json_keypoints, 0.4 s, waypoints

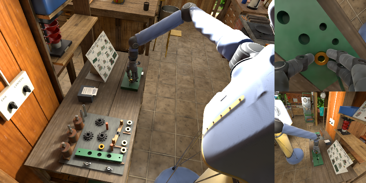R 727 -542 56, 0 5 -100, -80 60 3, 28, tips 0 -25 176, 15 23 177, -15 28 178. Base. Camera 396 560 1116, 16 -67 -73, -95 -31 7
{"arm": {"points": [727.6, -547.8, 176.3, 746.8, -556.5, 55.8, 708.0, -527.6, 57.2], "thumb": [0.0, -25.4, 175.7], "index": [15.2, 23.2, 177.4], "middle": [-15.2, 27.9, 178.0]}, "base": [0.0, 0.0, 0.000]}

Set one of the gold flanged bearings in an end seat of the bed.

{"arm": {"points": [726.7, -547.3, 186.4, 748.9, -557.9, 65.7, 703.9, -524.5, 67.5], "thumb": [0.0, -30.8, 176.7], "index": [15.2, 24.9, 177.4], "middle": [-15.2, 29.3, 178.0]}}
